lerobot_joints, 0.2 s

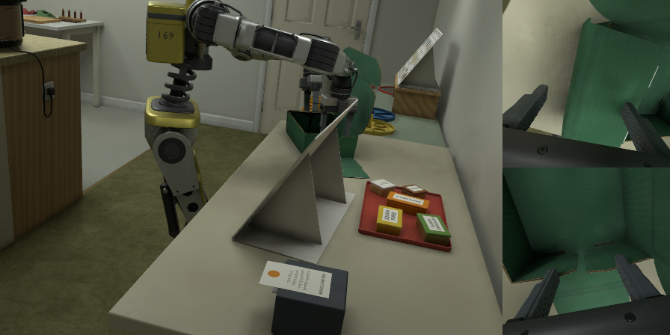R joints 81 25 -98 84 82 -77 -30, 484 -96 88, 3 0 -100, 100 2 3, 73. L joints 51 40 -54 89 76 -85 37, 477 173 93, 0 -32 -95, -1 -95 32, 96. Torso joints 452. Base. Camera -93 -1608 542, 19 92 -36, 98 -16 10
{"right_j1.pos": 81.3, "right_j2.pos": 25.1, "right_j3.pos": -98.4, "right_j4.pos": 84.1, "right_j5.pos": 82.0, "right_j6.pos": -76.6, "right_j7.pos": -30.4, "right_grip.pos": 66, "left_j1.pos": 51.2, "left_j2.pos": 40.3, "left_j3.pos": -54.5, "left_j4.pos": 88.9, "left_j5.pos": 76.2, "left_j6.pos": -85.1, "left_j7.pos": 37.2, "left_grip.pos": 87, "t1.pos": 452.4, "forward.pos": 0.0, "left.pos": 0.0, "turn_left.pos": 0.0}

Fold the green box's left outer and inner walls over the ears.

{"right_j1.pos": 80.0, "right_j2.pos": 24.4, "right_j3.pos": -98.8, "right_j4.pos": 81.7, "right_j5.pos": 82.6, "right_j6.pos": -76.1, "right_j7.pos": -32.3, "right_grip.pos": 67, "left_j1.pos": 52.7, "left_j2.pos": 37.4, "left_j3.pos": -57.3, "left_j4.pos": 88.5, "left_j5.pos": 71.8, "left_j6.pos": -86.8, "left_j7.pos": 40.6, "left_grip.pos": 71, "t1.pos": 451.5, "forward.pos": -0.2, "left.pos": 0.0, "turn_left.pos": 0.0}
